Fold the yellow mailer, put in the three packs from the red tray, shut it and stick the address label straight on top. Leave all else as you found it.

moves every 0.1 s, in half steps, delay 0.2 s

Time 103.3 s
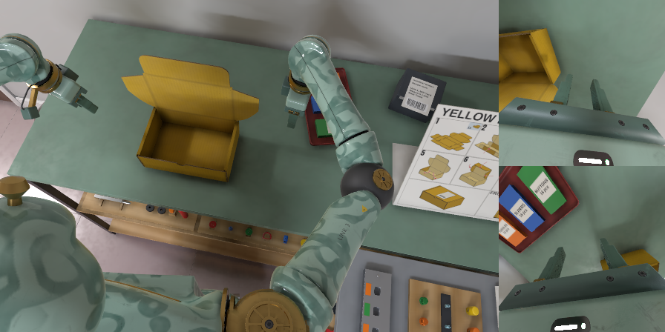C566 R530694377500600501470501405066e556647308 L399686376520597513414510550035e343624313

R532498466498510500500 L533498508502510500500 B503492524
R533500467498510500500 L533500511502510500500 B502492524
R533500465500510500500 L533500511500510500500 B502492524
R532498466500510500500 L533498510500510500500 B502492524
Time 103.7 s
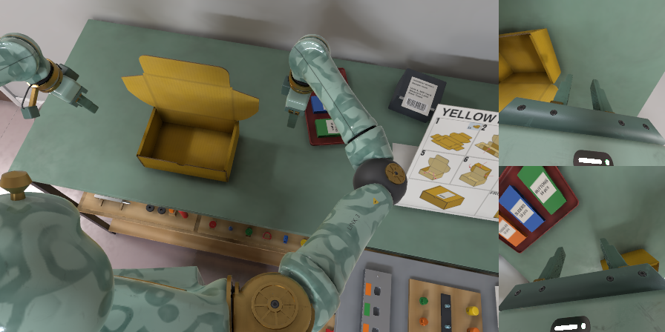C566 R531694377500600500470501405066e562647311 L399686376520597514414510551035e346625310

R531498467500508500500 L532498511500508500500 B502492523
R531498467498508500500 L532498509500508500500 B502492523
R532498468498510500500 L532498508502510500500 B502492522
R528498468500510500500 L530500508502510500500 B502492522
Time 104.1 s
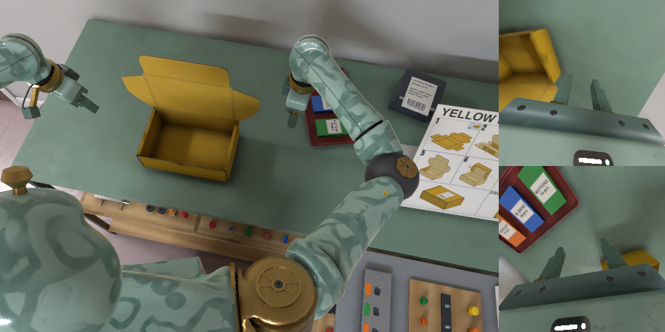C566 R531694376501600501470501405066e567645313 L399686376520597513414510550035e350625308

R527498471500508500500 L528500509500508500500 B502493521
R527498473500508500500 L528498509500508500500 B502493520
R526498473500508500500 L526498508500508500500 B502493519
R524498474498506500500 L525498508500506500500 B502494518
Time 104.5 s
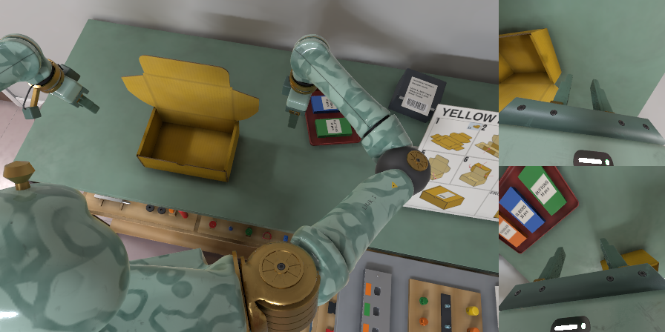C566 R531694376500600501470501405066e572644315 L400686376519597513414510551035e354626306

R522498476498506500500 L523498508502506498500 B502494517
R520498478500506500500 L519500506502506498500 B502495515
R518498480500506500500 L518500504500506500500 B501495514
R516498482 L518498504 B501495513
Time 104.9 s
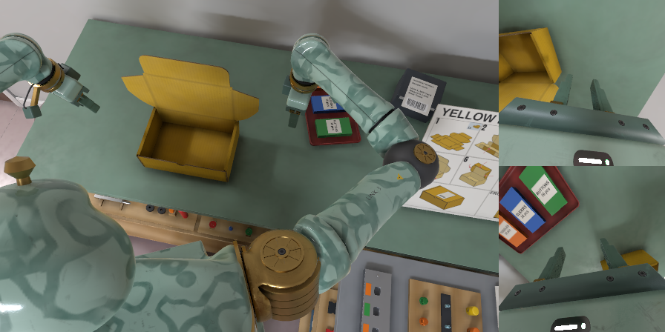C566 R531694376500600501470501405066e574642317 L400686376520597514414511551035e356627304

R516500484500504500500 L516498504500504500500 B501496511
R512500488500504500500 L514500504500504500500e511494506 B501497509
R510498489500504500500 L510500502500504500500 B501498508
R508498491 L506498501 B501498506
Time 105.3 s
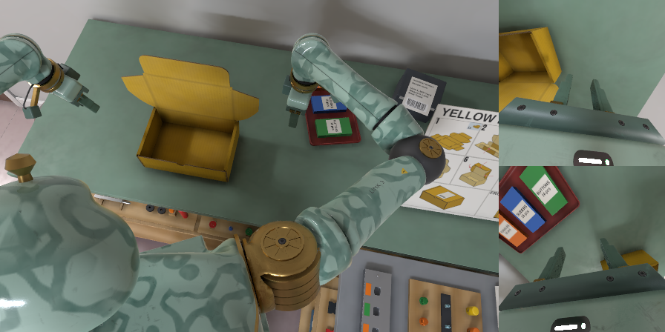C566 R531694376500600501470501405066e576640319 L400686376520597513414511551035e358627303

R505498493 L506498501 B500498504
hold
R503498496
R500498498
